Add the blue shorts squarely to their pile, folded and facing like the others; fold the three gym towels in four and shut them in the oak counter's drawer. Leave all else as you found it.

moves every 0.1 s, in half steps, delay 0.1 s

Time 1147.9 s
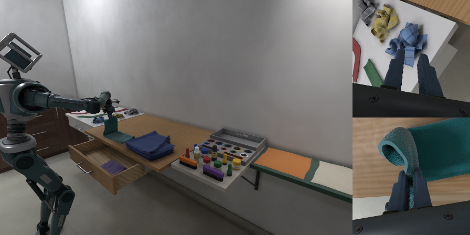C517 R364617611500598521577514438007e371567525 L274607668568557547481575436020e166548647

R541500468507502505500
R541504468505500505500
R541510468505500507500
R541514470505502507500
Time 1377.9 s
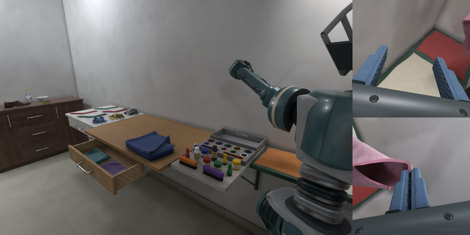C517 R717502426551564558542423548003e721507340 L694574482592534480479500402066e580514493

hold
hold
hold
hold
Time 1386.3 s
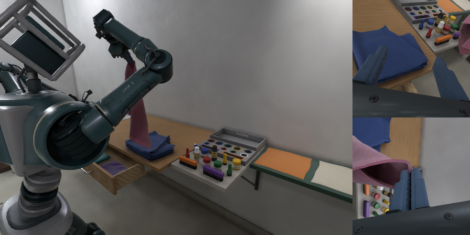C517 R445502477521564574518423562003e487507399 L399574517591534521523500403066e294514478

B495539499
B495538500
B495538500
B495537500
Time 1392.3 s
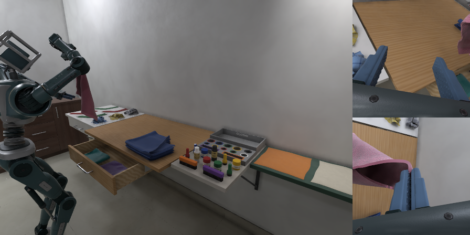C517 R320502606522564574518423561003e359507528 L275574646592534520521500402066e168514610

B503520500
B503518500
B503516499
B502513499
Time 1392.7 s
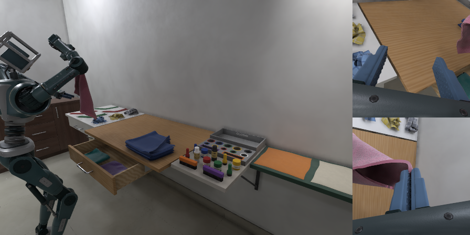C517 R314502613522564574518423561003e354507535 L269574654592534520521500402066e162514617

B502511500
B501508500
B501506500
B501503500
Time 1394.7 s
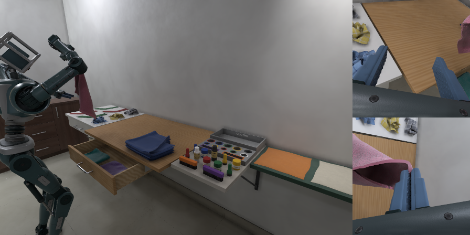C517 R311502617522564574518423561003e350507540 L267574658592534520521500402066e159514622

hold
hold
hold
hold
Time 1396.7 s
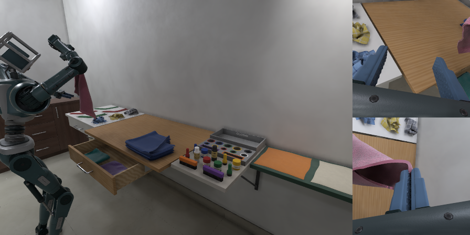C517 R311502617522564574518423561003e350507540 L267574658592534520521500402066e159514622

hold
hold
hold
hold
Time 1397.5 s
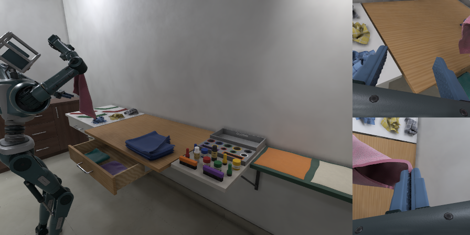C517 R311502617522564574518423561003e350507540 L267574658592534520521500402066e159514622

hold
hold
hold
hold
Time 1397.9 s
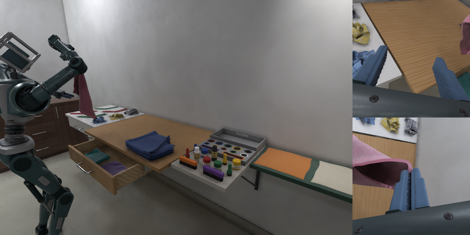C517 R311502617522564574518423561003e350507540 L267574658592534520521500402066e159514622

hold
hold
hold
hold
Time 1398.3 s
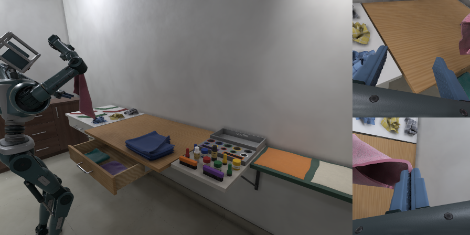C517 R311502617522564574518423561003e350507540 L267574658592534520521500402066e159514622

hold
hold
hold
hold
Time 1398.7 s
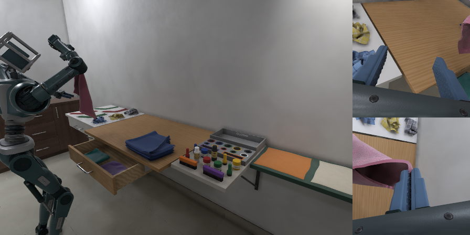C517 R311502617522564574518423561003e350507540 L267574658592534520521500402066e159514622

hold
hold
hold
hold
R520504499498504500500
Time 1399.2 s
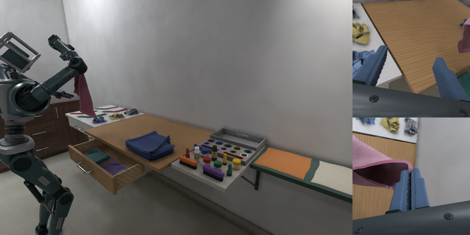C517 R311502617522564574518423561003e350507540 L267574658592534520521500402066e159514622

R539508498498508502500
R549510497496510501500
R547510495496510501500
R545510497496510501500
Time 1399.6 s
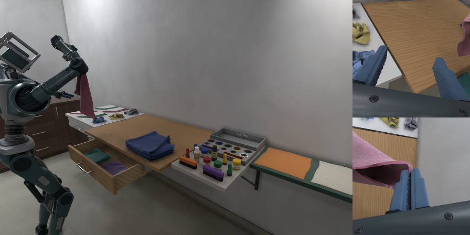C517 R318503617525566571522424562003e352508538 L267574658592534520521500402066e159514622

R543512496496510501500
R545512497496510501500
R545512497498510502500
R545510497498510502500
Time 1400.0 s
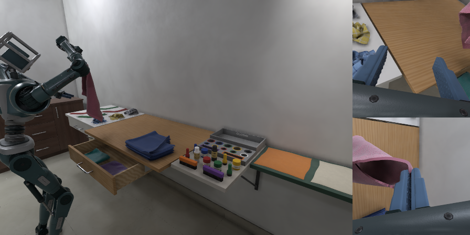C517 R326505616529568568527426562003e355510536 L266574658592534520521500402066e159514622

R543512498496510501500
R541512498496510501500
R541514498496510501500
R541514496498508502500
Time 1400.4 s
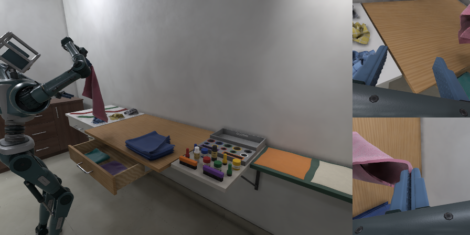C517 R337508615533570563533429562003e358512533 L266574658592534520521500402066e159514621

R541514496498508502500
R541512498498508502500
R539514498496508501500
R539516498496508501500
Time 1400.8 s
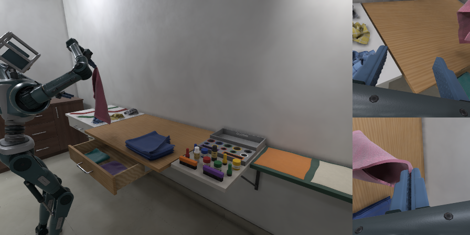C517 R346511615536572560538430561003e360515531 L267574658592534520521500402066e159514621

R539516498498508502500
R537514497498508502500
R537514497498508502500
R537516497498508502500
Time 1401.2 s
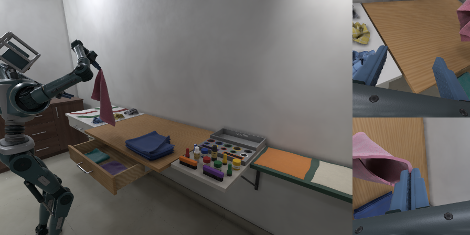C517 R354515614539574556542432560003e362517530 L267574658592534520521500402066e159514622

R537518497498508502500
R536518499498508502500
R536518499498508502500
R535518497498508502500
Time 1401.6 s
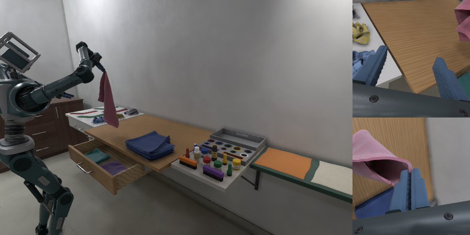C517 R362519614541575552547434559003e364519528 L267574658592534520521500402066e159514622

R533516497498508502500
R520510499498506502500
hold
hold
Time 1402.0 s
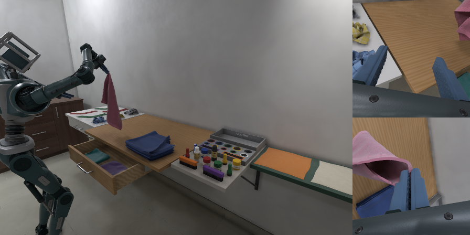C517 R369522613542577548551436557003e365521527 L267574658592535520521500402066e159514622

hold
hold
hold
hold
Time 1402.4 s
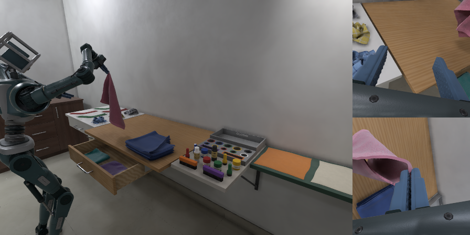C517 R368522613542577548551436557003e365521528 L267574658592534520521500402066e159514622

hold
hold
hold
hold
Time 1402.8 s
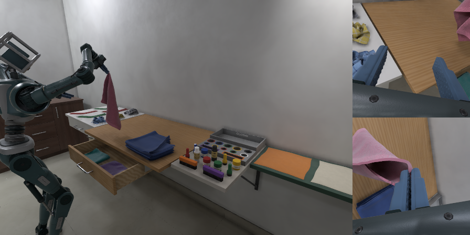C517 R368522613542577548551436557003e365521528 L267574658592534520521500402066e159514622

hold
hold
hold
hold
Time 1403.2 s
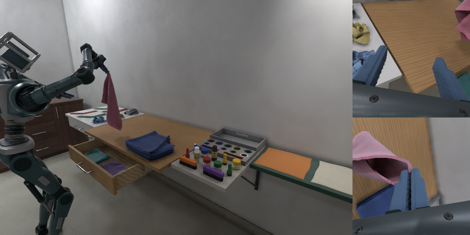C517 R368522613542577548551436557003e365521528 L267574658592534520521500402066e159514622

hold
hold
hold
hold
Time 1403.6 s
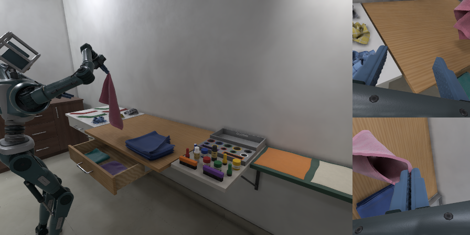C517 R368522613542577548551436557003e365521528 L267574658592534520521500402066e159514622

hold
hold
hold
hold
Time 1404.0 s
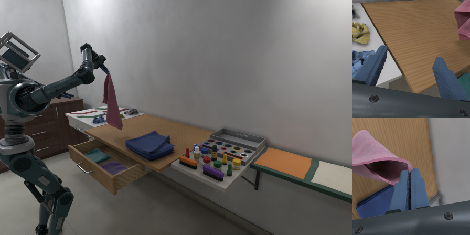C517 R368522613542577548551436557003e365521528 L267574658592534520521500402066e159514622

hold
hold
hold
hold
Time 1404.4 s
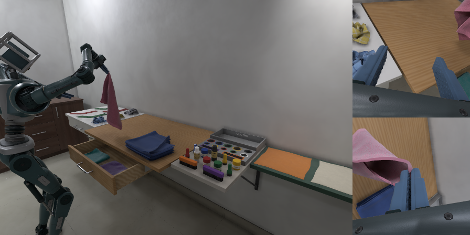C517 R368522613542577548551436557003e365521528 L267574658592534520521500402066e159514622

hold
hold
hold
hold
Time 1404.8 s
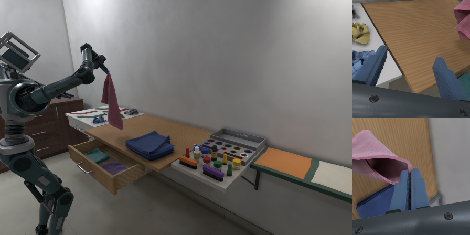C517 R368522613542577548551436557003e365521528 L267574658592534520521500402066e159514622

hold
hold
hold
hold
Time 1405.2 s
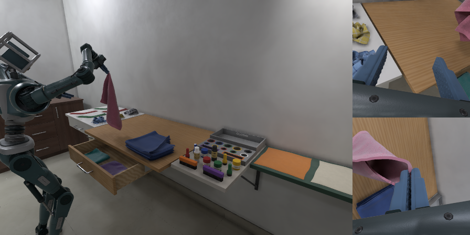C517 R368522613542577548551436557003e365521528 L267574658592534520521500402066e159514622

hold
hold
hold
hold
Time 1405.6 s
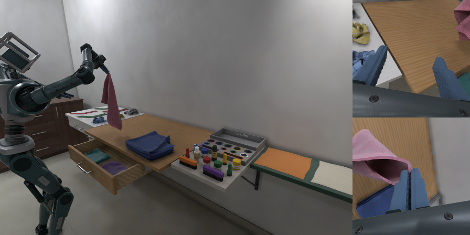C517 R368522613542577548551436557003e365521528 L267574658592534520521500402066e159514622

hold
hold
hold
hold
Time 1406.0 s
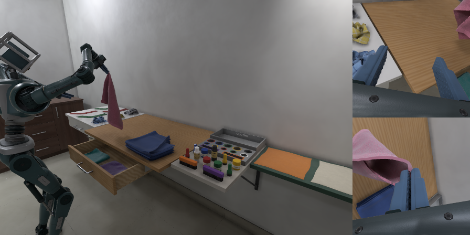C517 R368522613542577548551436557003e365521528 L267574658592534520521500402066e159514622

hold
hold
hold
hold
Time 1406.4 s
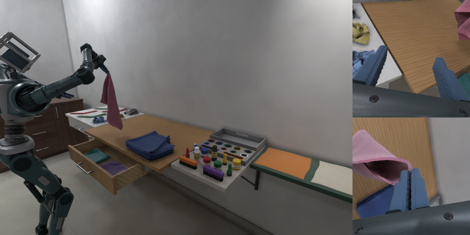C517 R368522613542577548551436557003e365521528 L267574658592534520521500402066e159514622

hold
hold
hold
hold
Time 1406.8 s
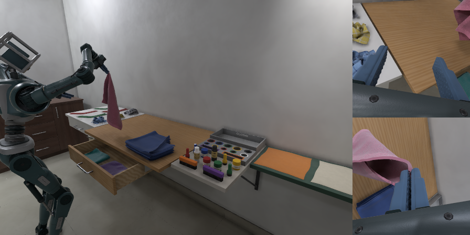C517 R368522613542577548551436557003e365521528 L267574658592534520521500402066e159514622

hold
hold
hold
hold
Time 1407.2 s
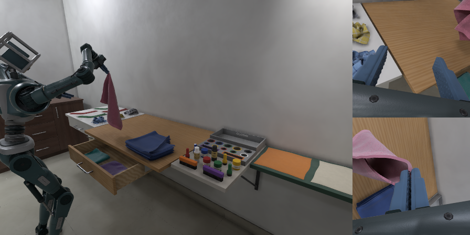C517 R368522613542577548551436557003e365521528 L267574658592534520521500402066e159514622

hold
hold
hold
hold
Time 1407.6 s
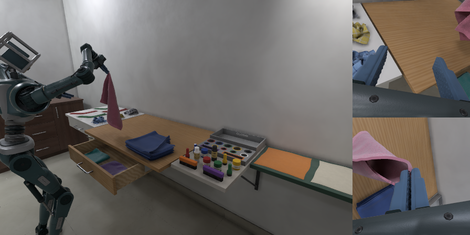C517 R368522613542577548551436557003e365521528 L267574658592534520521500402066e159514622

hold
hold
hold
hold
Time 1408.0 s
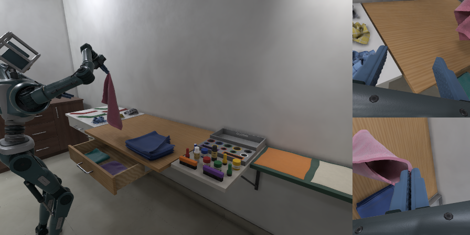C517 R368522613542577548551436557003e365521528 L267574658592534520521500402066e159514622

hold
hold
hold
hold
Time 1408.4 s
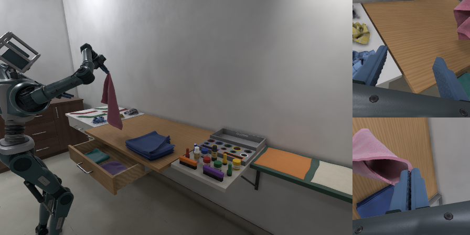C517 R368522613542577548551436557003e365521528 L267574658592534520521500402066e159514622

hold
hold
hold
hold
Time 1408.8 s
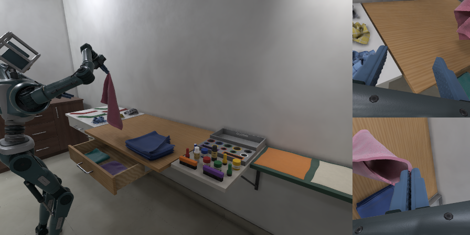C517 R368522613542577548551436557003e365521528 L267574658592534520521500402066e159514622

hold
hold
hold
hold
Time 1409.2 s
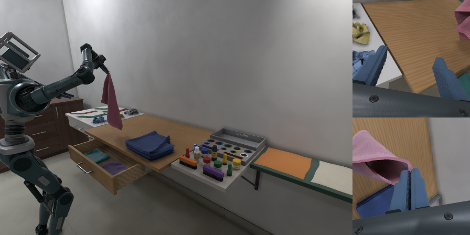C517 R368522613542577548551436557003e365521528 L267574658592534520521500402066e159514622

hold
hold
hold
hold
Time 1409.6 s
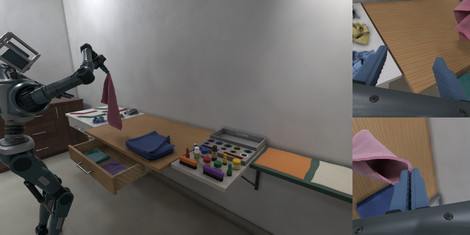C517 R368522613542577548551436557003e365521528 L267574658592534520521500402066e159514622

hold
hold
hold
hold
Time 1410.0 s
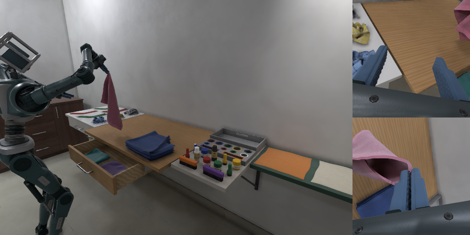C517 R368522613542577548551436557003e365521528 L267574658592534520521500402066e159514622

hold
hold
hold
hold
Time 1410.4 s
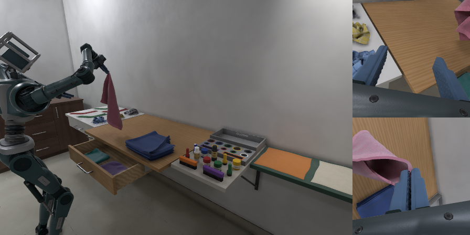C517 R368522613542577548551436557003e365521528 L267574658592534520521500402066e159514622

hold
hold
hold
hold
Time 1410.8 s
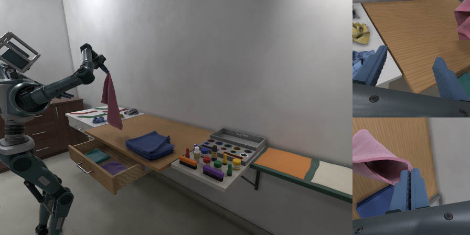C517 R368522613542577548551436557003e365521528 L267574658592534520521500402066e159514622

hold
hold
L524510491500506498497e489548523
L549518481499512494496e485592544
L560522477499514494500e496604552
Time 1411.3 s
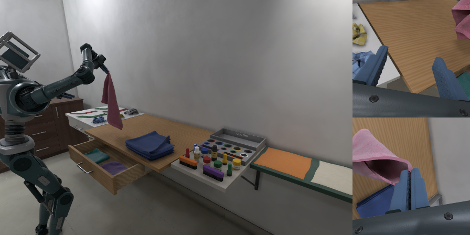C517 R368522613542577548551436557003e365521528 L270576656593533517518500402062e158517623

L558522478499514494500e509588548
L545516482501510494500
L530512488501508496500
L524508489500506498500
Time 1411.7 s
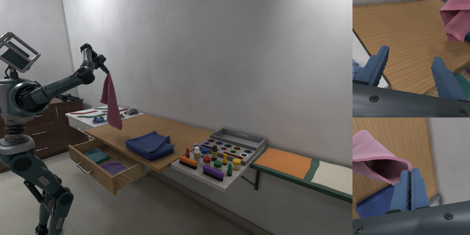C517 R368522613542577548551436557003e365521528 L281580652595529509510499400062e158537633

L524508489498506498500
L524508489498506498497
L524508489500506498500
L524508489501506496500
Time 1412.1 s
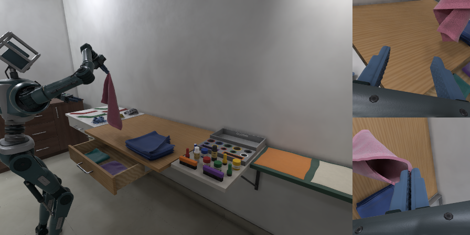C517 R368522613543577548551436557003e365521528 L286581650596528505506498400059e162541637

L522508489501506496500
L522508491501506496500
L524506491498506498500
L530510486499508496500
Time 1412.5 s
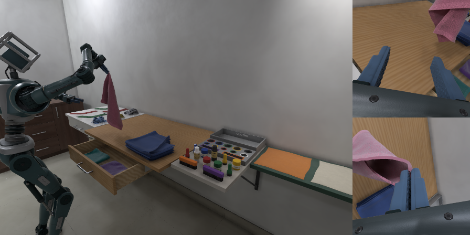C517 R368522613543577548551436557003e365521528 L290583649597526501501499400059e166545641

L535512485499510496500
L534514487501508496497
L521508493500504498500
hold
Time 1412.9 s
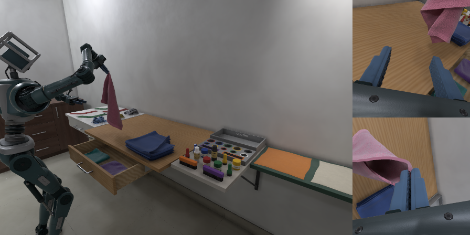C517 R368522613543577548551436557003e365521528 L297585646597523495495498400056e174544646

hold
hold
hold
hold
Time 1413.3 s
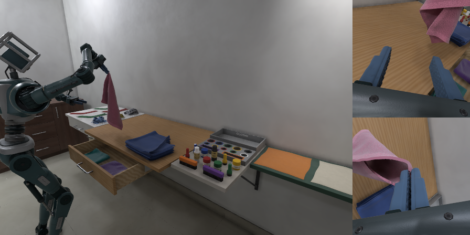C517 R368522613542577548551436557003e365521528 L297585646597523495495498400056e175543647

hold
hold
hold
hold
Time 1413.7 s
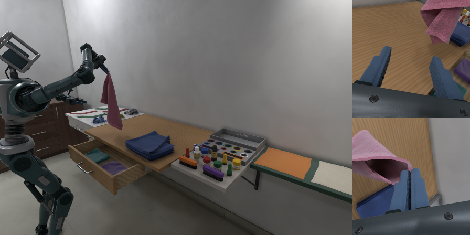C517 R368522613542577548551436557003e365521528 L297585646597523495495498400056e175543647

hold
hold
hold
hold
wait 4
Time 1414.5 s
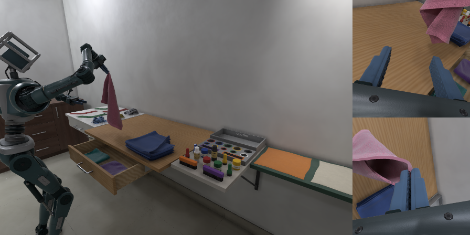C517 R368522613542577548551436557003e365521528 L297585646597523495495498400056e175543647

hold
hold
hold
hold
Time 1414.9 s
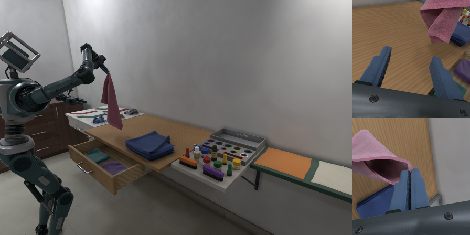C517 R368522613542577548551436557003e365521528 L297585646597523495495498400056e175543647

hold
hold
hold
hold
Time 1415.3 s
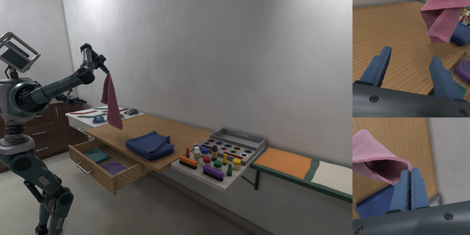C517 R368522613542577548551436557003e365521528 L297585646597523495495498400056e175543647

hold
R498500500500492500500
R498500502502486500500
R498500500502484500500
R498500500500484498500
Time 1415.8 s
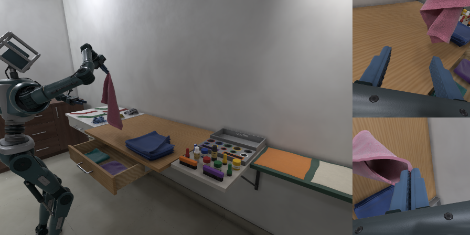C517 R368522613540576551548435560003e366521527 L297585646597523495495498400056e175543647

R498500502500484498500
R498500502502484500500
R498500502502484500500
R498500500500484500500
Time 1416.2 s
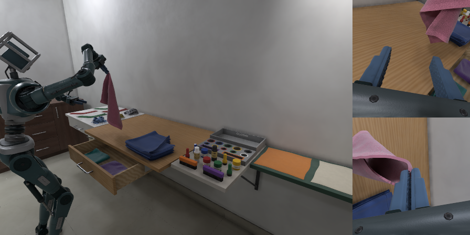C517 R367522614534576556540435564003e367523525 L297585646597523495495498400056e175543647

R498500500500482500500
R498498502502482500500
R498500502502484500500
R498500500500484498500
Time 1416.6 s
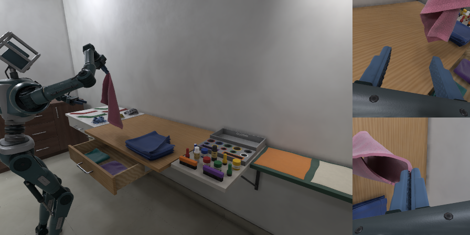C517 R367522614526575560531434569003e368525523 L297585646597523495495498400056e175543647

R496500499500484498500
R496500499500484500500
R498500500500482500500
R498500502502482500500
